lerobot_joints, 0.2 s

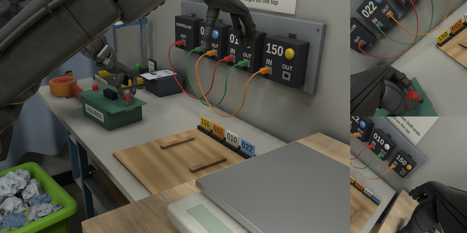R joints 138 42 -118 102 94 -68 58, 543 -168 345, 0 0 -100, 100 0 0, 81, tips 13 -10 103, 18 89 104, 3 90 105, -11 90 102, -24 88 86. L joints 113 61 -124 125 52 -63 84, 495 240 114, 0 0 -100, -99 -15 0, 13, tips 13 -27 104, 20 -52 105, 5 -53 105, -9 -35 47, -18 -35 43. Torso joints 690. Base. Camera 75 -754 512, 47 79 -40, 86 -52 -1
{"right_j1.pos": 138.4, "right_j2.pos": 41.5, "right_j3.pos": -118.2, "right_j4.pos": 102.1, "right_j5.pos": 94.4, "right_j6.pos": -68.3, "right_j7.pos": 57.7, "right_grip.pos": 100, "right_thumb_x.pos": 12.5, "right_thumb_y.pos": -10.4, "right_thumb_z.pos": 103.3, "right_index_x.pos": 17.7, "right_index_y.pos": 89.0, "right_index_z.pos": 104.3, "right_middle_x.pos": 3.3, "right_middle_y.pos": 89.6, "right_middle_z.pos": 105.3, "right_ring_x.pos": -10.5, "right_ring_y.pos": 89.9, "right_ring_z.pos": 102.2, "right_little_x.pos": -23.7, "right_little_y.pos": 87.8, "right_little_z.pos": 85.8, "left_j1.pos": 112.8, "left_j2.pos": 60.7, "left_j3.pos": -124.4, "left_j4.pos": 124.9, "left_j5.pos": 52.1, "left_j6.pos": -63.1, "left_j7.pos": 84.5, "left_grip.pos": 16, "left_thumb_x.pos": 12.7, "left_thumb_y.pos": -26.7, "left_thumb_z.pos": 104.1, "left_index_x.pos": 20.0, "left_index_y.pos": -51.7, "left_index_z.pos": 105.1, "left_middle_x.pos": 4.8, "left_middle_y.pos": -52.6, "left_middle_z.pos": 105.3, "left_ring_x.pos": -8.6, "left_ring_y.pos": -35.3, "left_ring_z.pos": 47.0, "left_little_x.pos": -18.4, "left_little_y.pos": -35.2, "left_little_z.pos": 43.0, "t1.pos": 690.1, "forward.pos": 0.0, "left.pos": 0.0, "turn_left.pos": 0.0}

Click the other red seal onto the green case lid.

{"right_j1.pos": 138.4, "right_j2.pos": 41.5, "right_j3.pos": -118.2, "right_j4.pos": 102.1, "right_j5.pos": 94.4, "right_j6.pos": -68.3, "right_j7.pos": 57.7, "right_grip.pos": 100, "right_thumb_x.pos": 12.5, "right_thumb_y.pos": -10.3, "right_thumb_z.pos": 103.3, "right_index_x.pos": 17.8, "right_index_y.pos": 89.0, "right_index_z.pos": 104.3, "right_middle_x.pos": 3.3, "right_middle_y.pos": 89.6, "right_middle_z.pos": 105.3, "right_ring_x.pos": -10.6, "right_ring_y.pos": 89.9, "right_ring_z.pos": 102.2, "right_little_x.pos": -23.7, "right_little_y.pos": 87.8, "right_little_z.pos": 85.8, "left_j1.pos": 112.1, "left_j2.pos": 60.3, "left_j3.pos": -124.5, "left_j4.pos": 125.8, "left_j5.pos": 49.1, "left_j6.pos": -64.3, "left_j7.pos": 87.0, "left_grip.pos": 0, "left_thumb_x.pos": 13.2, "left_thumb_y.pos": -38.8, "left_thumb_z.pos": 100.6, "left_index_x.pos": 18.9, "left_index_y.pos": -45.2, "left_index_z.pos": 103.1, "left_middle_x.pos": 4.7, "left_middle_y.pos": -45.7, "left_middle_z.pos": 102.7, "left_ring_x.pos": -8.7, "left_ring_y.pos": -35.5, "left_ring_z.pos": 46.8, "left_little_x.pos": -18.0, "left_little_y.pos": -34.8, "left_little_z.pos": 43.3, "t1.pos": 690.1, "forward.pos": 0.0, "left.pos": 0.0, "turn_left.pos": 0.0}
